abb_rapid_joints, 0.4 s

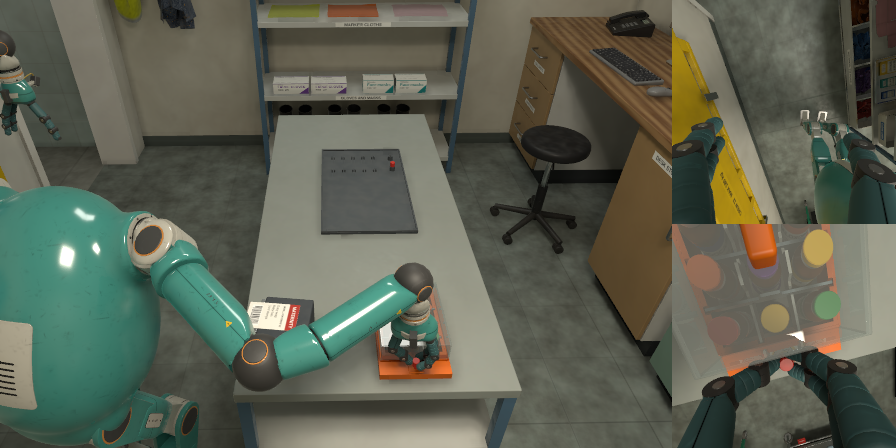R joints -40 57 74 86 80 -96 40, 79 -754 898, 8 -9 -99, 12 -99 10, 4, tips 0 -12 145, 12 7 146, -12 11 147. L joints 159 102 -105 111 -60 108 -48, 376 356 1125, 0 0 -100, 0 -100 0, 126, tips 0 75 145, 12 -74 147, -12 -74 147. Torso joints 412. Base. Camera -621 -781 1772, 77 22 -61, 27 -96 0
T_ROB_R: MoveAbsJ [-40.1,57.0,74.4,86.4,79.5,-95.9,40.0], vmax, fine, tool0;
T_ROB_R: g_MoveTo 3.9;
T_ROB_R: Set_thumb [0.0,-11.9,144.5];
T_ROB_R: Set_index [11.5,7.4,145.9];
T_ROB_R: Set_middle [-11.5,10.8,146.5];
T_ROB_L: MoveAbsJ [159.2,102.2,-105.0,111.2,-60.0,108.1,-48.2], vmax, fine, tool0;
T_ROB_L: g_MoveTo 126.1;
T_ROB_L: Set_thumb [0.0,75.1,145.5];
T_ROB_L: Set_index [11.5,-74.1,146.5];
T_ROB_L: Set_middle [-11.5,-74.1,146.5];
Set_torso [412.3];
Set_base [0.0,0.0,0.0];

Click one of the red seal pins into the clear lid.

T_ROB_R: MoveAbsJ [-39.4,56.8,73.2,85.9,79.1,-95.1,39.6], vmax, fine, tool0;
T_ROB_R: g_MoveTo 0.0;
T_ROB_R: Set_thumb [0.0,0.5,139.6];
T_ROB_R: Set_index [11.5,0.5,143.2];
T_ROB_R: Set_middle [-11.5,-2.4,140.8];
T_ROB_L: MoveAbsJ [159.2,102.0,-105.0,111.2,-59.9,108.0,-48.0], vmax, fine, tool0;
Set_base [0.1,0.0,0.0];
